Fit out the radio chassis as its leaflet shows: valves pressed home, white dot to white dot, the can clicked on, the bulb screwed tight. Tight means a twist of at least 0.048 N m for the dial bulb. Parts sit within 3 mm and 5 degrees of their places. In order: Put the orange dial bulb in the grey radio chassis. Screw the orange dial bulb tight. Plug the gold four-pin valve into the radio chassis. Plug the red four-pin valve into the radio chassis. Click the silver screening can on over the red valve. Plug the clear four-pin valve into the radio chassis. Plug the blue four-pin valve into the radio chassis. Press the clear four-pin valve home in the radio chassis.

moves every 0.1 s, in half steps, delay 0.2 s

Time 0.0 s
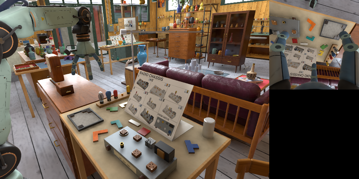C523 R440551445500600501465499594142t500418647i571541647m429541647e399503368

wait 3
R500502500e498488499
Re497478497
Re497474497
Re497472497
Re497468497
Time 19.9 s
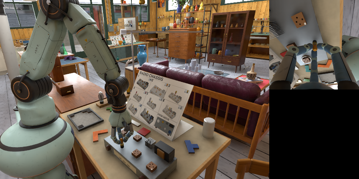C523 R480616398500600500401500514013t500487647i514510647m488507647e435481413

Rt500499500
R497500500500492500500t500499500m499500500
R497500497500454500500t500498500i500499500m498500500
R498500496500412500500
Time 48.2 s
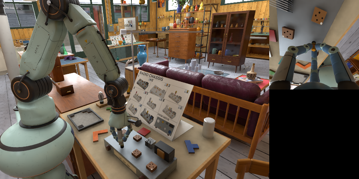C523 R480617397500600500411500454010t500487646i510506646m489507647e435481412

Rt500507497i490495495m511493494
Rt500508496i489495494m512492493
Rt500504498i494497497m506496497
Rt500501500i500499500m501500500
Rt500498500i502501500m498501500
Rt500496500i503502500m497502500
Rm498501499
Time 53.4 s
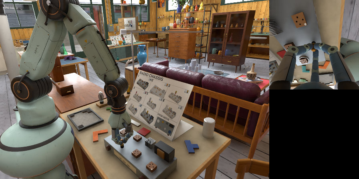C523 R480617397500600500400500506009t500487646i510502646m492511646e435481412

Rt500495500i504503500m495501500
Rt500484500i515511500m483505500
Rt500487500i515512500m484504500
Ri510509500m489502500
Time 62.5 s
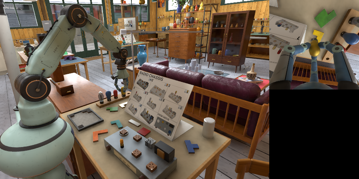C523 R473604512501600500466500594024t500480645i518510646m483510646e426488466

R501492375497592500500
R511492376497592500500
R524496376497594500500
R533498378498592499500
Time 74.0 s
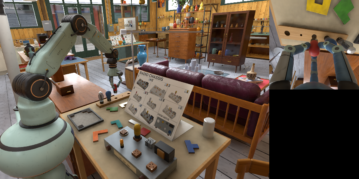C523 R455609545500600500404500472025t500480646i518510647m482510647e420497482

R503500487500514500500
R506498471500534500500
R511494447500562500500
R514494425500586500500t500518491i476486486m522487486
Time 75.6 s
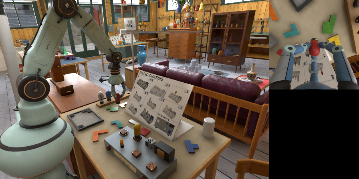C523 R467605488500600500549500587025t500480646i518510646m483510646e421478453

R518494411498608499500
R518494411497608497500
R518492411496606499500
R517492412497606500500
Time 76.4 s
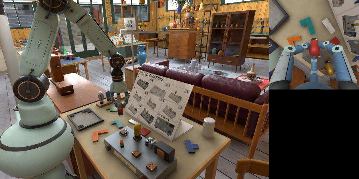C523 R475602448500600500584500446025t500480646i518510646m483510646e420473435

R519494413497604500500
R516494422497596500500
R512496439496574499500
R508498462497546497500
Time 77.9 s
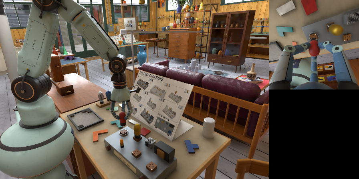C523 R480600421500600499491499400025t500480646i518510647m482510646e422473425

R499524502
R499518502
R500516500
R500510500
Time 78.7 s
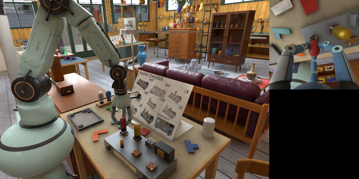C523 R480608422500600499491499400025t500480646i518511646m482510646e428476425

R500510500t501517492
R500518500t501519490i475485484m523487485
R500522500502498501500t501521489i473483482m526485483
R500524500t501523487i470482479m528484480
R500522500t501523487m528484481
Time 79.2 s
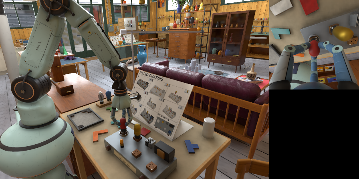C523 R480610422500600499491499400025t500480646i518510646m482510646e429477425

R500512500i471483480m529484481
R500502500500500500500
R500492500
R502490501
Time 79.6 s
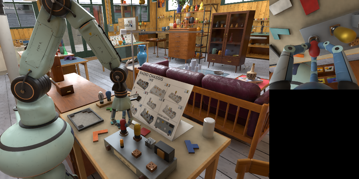C523 R480611422500600499492499400024t500481645i517511646m482510646e430478425

Rt500521489i473484482m527485483
Rt500523488i471482480m529483480
R500492500
Rt500518491i477486486m523487486
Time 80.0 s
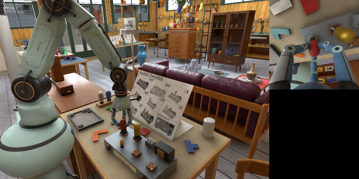C523 R480611422500600499492499400025t500481646i517511646m482510646e430477425

Rt500506497i492495496m508495496
Rt500499500i501501500m499501500
Rt500497500i502502500m497502500
Rt500496500i504502500m496502500
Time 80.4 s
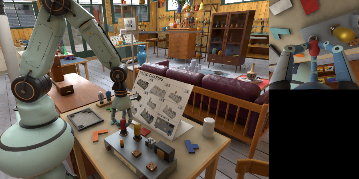C523 R480611422500600499492499400026t500479646i518511647m481510646e430477425

Rt500483500i515508500m486509500
Rt500483500i515508500m486509500
Ri511506500m490506500
hold
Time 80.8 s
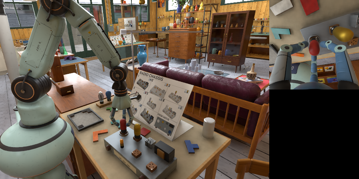C523 R480610422500600499492499400047t500468646i527516647m472516647e429477425

hold
R500502500
R500504500
R500504500
R500488500
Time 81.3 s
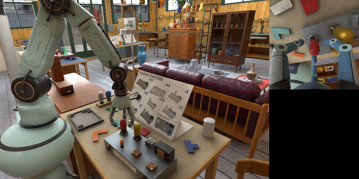C523 R480610422500600499492499400063t500460646i534520647m466520647e429477425

R502470501
R508450506
R521442518
R549462544
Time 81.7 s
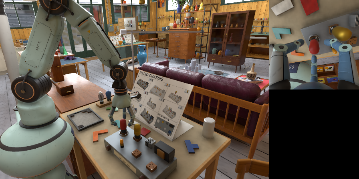C523 R480607422500600499492499400064t500460646i534520647m466520647e427476425

R575488566
R590504579
R590508579
R584510574
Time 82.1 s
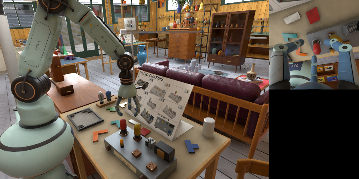C523 R490599431500600499491499400064t500460646i534520647m466520647e427476428

R578510569
R560508553503500497500
R538506535
R518502516
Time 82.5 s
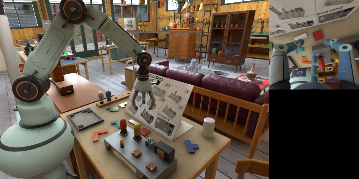C523 R508601447499600499492499400064t500460646i534520647m466520647e440486436

R505500504
hold
hold
hold
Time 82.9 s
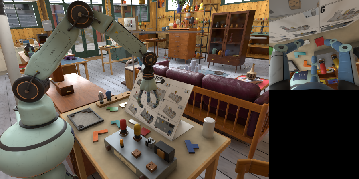C523 R513601452500600500491500400064t500460646i534520647m466520647e443489438

B500498500
B500494500
B500489500
B500484500
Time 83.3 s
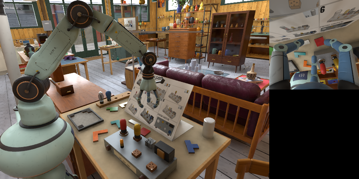C523 R514601452500600500492500400064t500460646i534520647m466520647e443489437

B499480500
B499476500
B499473500
B500470500
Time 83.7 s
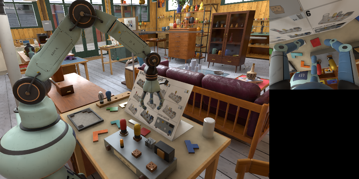C523 R518601446500600500492500400064t500460646i534520647m466520647e447489432

B500468500
B500466500
B499464500
B499463500
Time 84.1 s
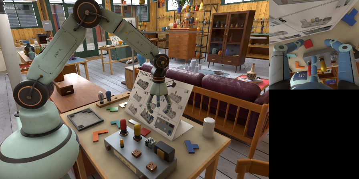C523 R526601435500600500492500400064t500460646i534520647m466520647e455489422

B499462500
B499462500
B499463500
B500464500
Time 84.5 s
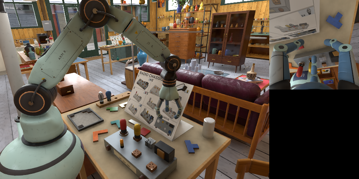C523 R536602422500600500492500400064t500460646i534520647m466520647e465489409

B500466500
B499468500
B499471500
B500473500
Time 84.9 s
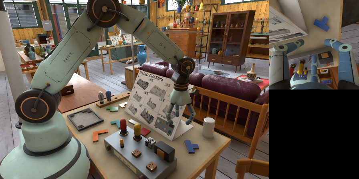C523 R546602410500600500492500400064t500460646i534520647m466520647e474489397

B500477500
B500481500
B499486500
B499490500
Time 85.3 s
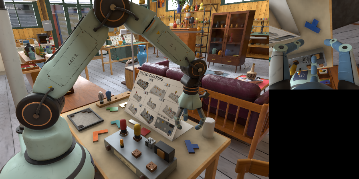C523 R552602401500600500492500400064t500460646i534520647m466520647e482489387

B500494500
hold
hold
hold
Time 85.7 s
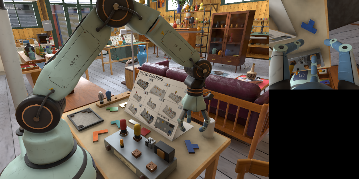C523 R555601398500600500492500400064t500460646i534520647m466520647e484489384

hold
hold
hold
hold
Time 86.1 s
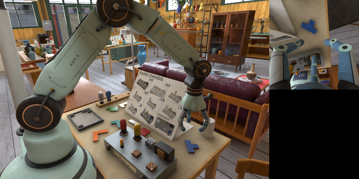C523 R554601398500600500492500400064t500460646i534520647m466520647e484489384

R512502510t500498501i502501500m498501500
R529504525
R552510547m498501500
R571512565
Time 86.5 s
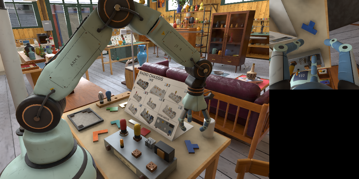C523 R556602399500600500491500400065t500459647i535521647m465520647e485489384

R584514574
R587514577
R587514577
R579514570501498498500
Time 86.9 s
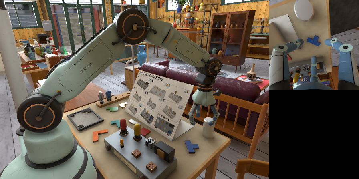C523 R572604414500600500492500400068t500458647i536521647m464521647e495502390

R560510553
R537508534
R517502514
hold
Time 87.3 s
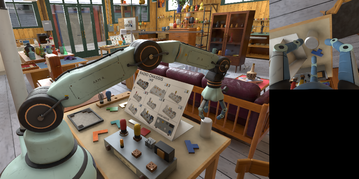C523 R586606427499600500492500400068t500458647i536521647m464521647e506525398

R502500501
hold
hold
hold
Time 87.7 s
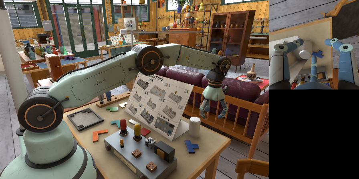C523 R588607428500600500492500400068t500458647i536521647m464521647e507529399

hold
R486498498503504503500
R467498498509508508500
R446496496515510513500
R433502496517512517500
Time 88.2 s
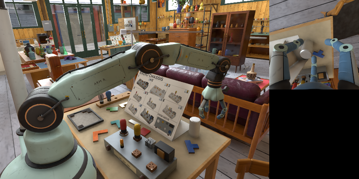C523 R586607428499600502491502400068t500458647i536521647m464521647e506528398

R440520499514512514500
R459540505508508509500
R478552507
R491552508502500501500
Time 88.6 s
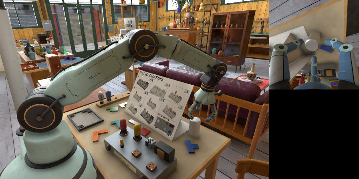C523 R573610428490599513482511402068t500458647i536521647m464521647e503516395

R495542506
R497528503
R499512502
hold
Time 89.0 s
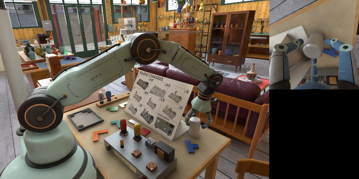C523 R571620430488598514481512402068t500458647i536521647m464521647e504519396

hold
R500500500t500506500i496497500m504498500
hold
Rt500506500i496497500m504498500
Rt500506500i495497500m504498500
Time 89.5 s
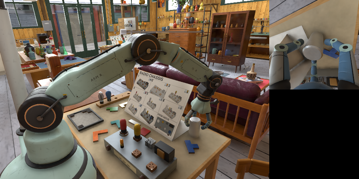C523 R571620430489598514481512402063t500461647i534520647m465520647e504520396

Rt500506500i495497500m504498500
Rt500506500i495497500m504498500
Rt500507499i495497500m504498500
Rt500506498i493496498m506496498
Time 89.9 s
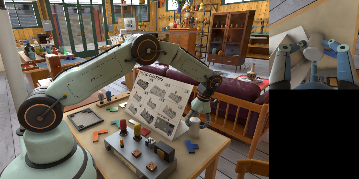C523 R571620430489598514481512402051t500468647i529517647m470518647e504520396

Rt500515494i482489492m518489493
Rt500523489i471483484m528483485
Rt500525488i469482482m531482483
Ri470482483m530482484
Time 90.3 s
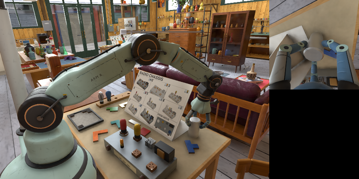C523 R571620430489598514481512402047t500471647i527516647m471517646e504520396

Rt500524489
Rm530481484
R500498500
R500490500
R500478500
R503462497
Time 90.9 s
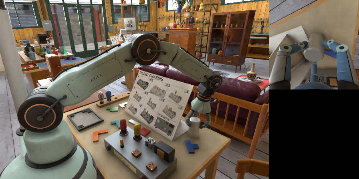C523 R571620430489598514481512402046t500472646i527516646m472518646e504520396

R506452492
R508456491
R506464492
R503480497
